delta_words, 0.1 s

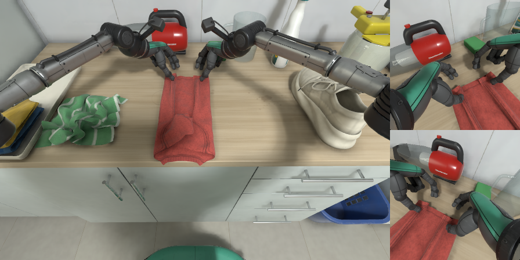R 22 388 548, -44 90 -5, -12 -1 99, 50, tips 15 14 124, 24 79 125, 6 79 125, -10 40 67, -21 39 59. L -75 388 551, 46 89 -5, -11 0 -99, 50, tips 15 -15 124, 24 -79 125, 6 -79 125, -10 -40 66, -22 -39 59. Base. Head 0 46. Camera 1294, 0 80 61, 100 0 0

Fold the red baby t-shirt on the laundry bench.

R right 1 down 7 tipaway 0 open 1t500500500i500501500m501500500r500500500l501500499 L down 6 near 1 tipaway 0 close 1t500500500i500500500m500500500r500500500l500500499 B500500500
